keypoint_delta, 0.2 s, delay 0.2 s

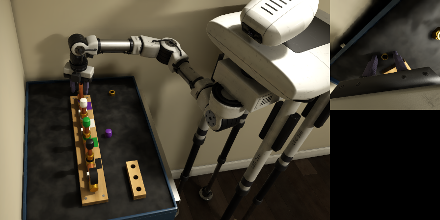R -220 910 1017, 0 100 -1, 99 0 -13, 44. Base. Camera 923, 11 69 72, 99 -15 0

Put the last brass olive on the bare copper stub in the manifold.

R500500500543499494457500506
